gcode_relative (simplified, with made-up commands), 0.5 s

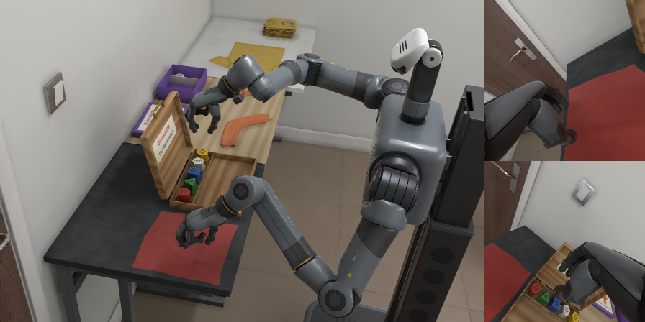R 607 45 301, 5 0 -100, 99 13 5, 27, tips 17 25 124, 25 69 125, 6 68 124, -13 41 67. L 539 282 92, 10 3 -99, -89 -44 -11, 46, tips 17 -15 123, 26 -78 124, 6 -78 125, -13 -40 67. Base. Camera 184 1256 1102, 20 -79 -58, -96 -28 5

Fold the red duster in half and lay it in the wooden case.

T1 G91 G1 X0.1 Y-2.0 Z-0.4 A0.0 B0.0 C0.0 S26.9
T2 G91 G1 X0.8 Y-0.8 Z0.3 A0.0 B0.0 C0.0 S45.9
M100 (base) 0.5 0.0 -0.1
